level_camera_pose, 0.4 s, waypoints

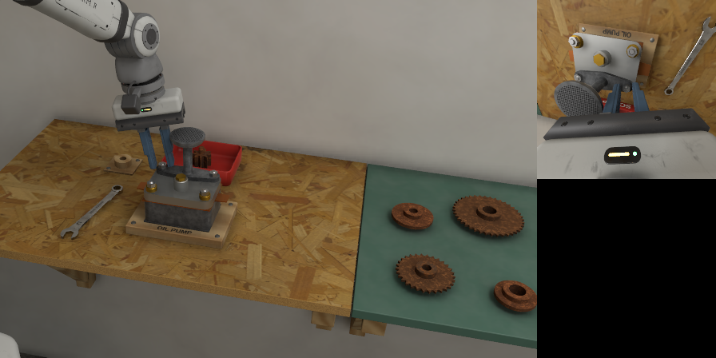R -153 582 973, 18 98 -3, -98 18 -4, 20. Camera 685, 3 53 85, 100 -6 0
R462646493518598497402518496020

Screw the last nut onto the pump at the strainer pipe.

R462646493518598497445508417020
